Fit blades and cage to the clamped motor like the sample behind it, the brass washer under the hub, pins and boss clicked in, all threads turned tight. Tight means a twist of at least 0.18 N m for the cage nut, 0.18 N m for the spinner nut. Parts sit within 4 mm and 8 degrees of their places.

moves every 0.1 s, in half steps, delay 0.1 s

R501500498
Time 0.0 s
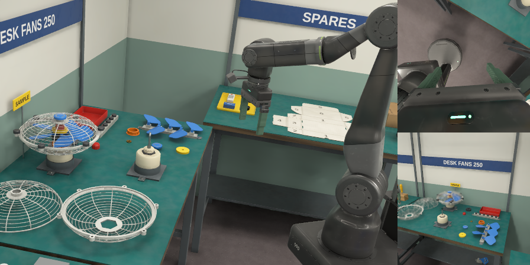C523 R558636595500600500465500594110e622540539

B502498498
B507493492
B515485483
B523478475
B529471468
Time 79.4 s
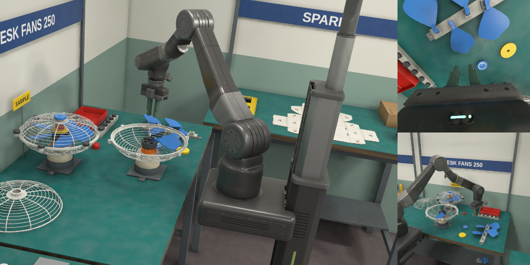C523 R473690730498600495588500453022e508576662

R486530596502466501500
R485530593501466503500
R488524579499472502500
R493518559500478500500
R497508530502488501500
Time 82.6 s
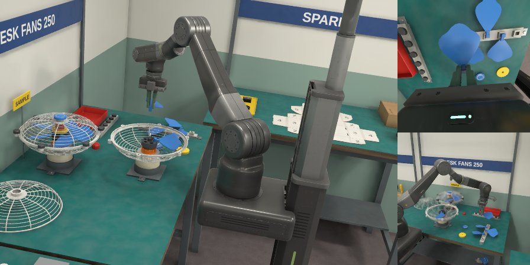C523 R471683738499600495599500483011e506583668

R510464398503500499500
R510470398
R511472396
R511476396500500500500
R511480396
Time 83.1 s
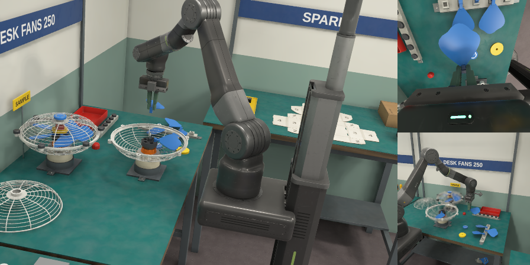C523 R474675711499600497599500484011e512564649

R512484394501500498500
R512486394503500499500
R512490394
R512494394
R510498394500500500500
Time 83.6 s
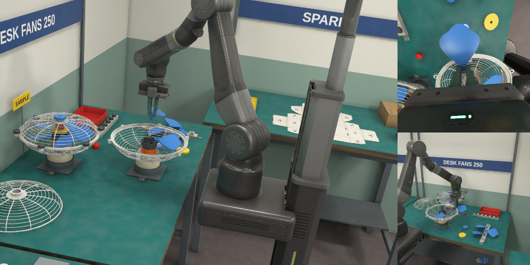C523 R477672683500600499599500484011e519552630

R511502396
R510510416500500500500
R506516443
R503512470500500500500
hold
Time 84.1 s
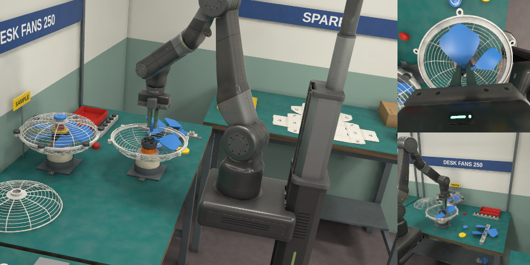C523 R479674661500600500599500484011e523547618

hold
hold
hold
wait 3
R501524498500502500500
R500546500
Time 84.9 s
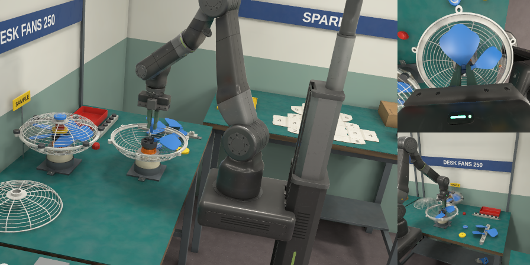C523 R479674661500600500599500484011e523547617

R500548500
R503536499
R503520499495502502500
R503506499488502501500
R503500499490500502500
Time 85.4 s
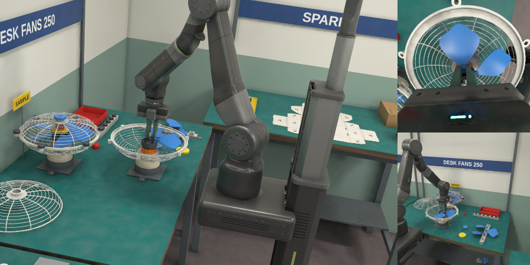C523 R479684661499600498598500482011e516551622

R500500500
hold
R500500500500500500500
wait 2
R500500500500500500510
R500500500500500500506
hold
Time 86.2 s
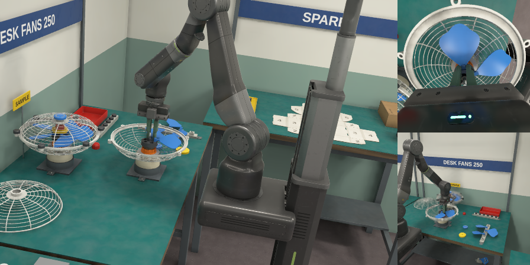C523 R479684661499600495598500483011e516551623

hold
hold
hold
hold
hold
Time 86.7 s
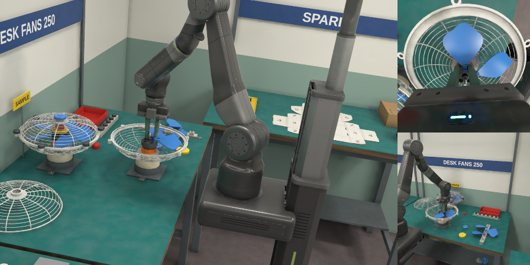C523 R479684661499600494598500482018e516551623

hold
hold
R503470504
R505442512
R509432536
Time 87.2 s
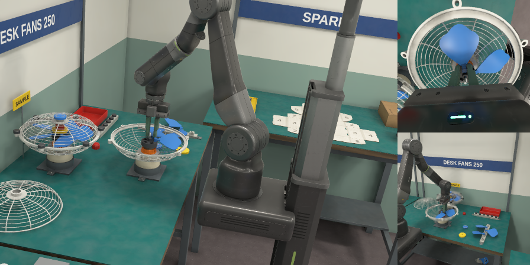C523 R479680662499600494598500482017e517550622

R511444563
R515470588
R517498600500500500505
R518518603
R516528602
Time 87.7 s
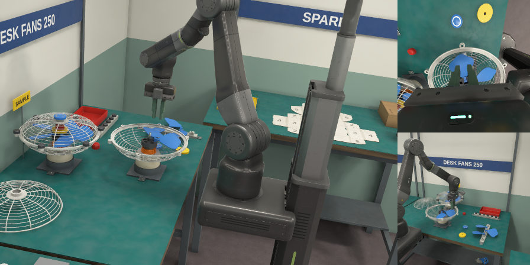C523 R482672683499600494598500482017e522550628

R517532600
R517532600
R517532600
R517532600502498501500
R518530598
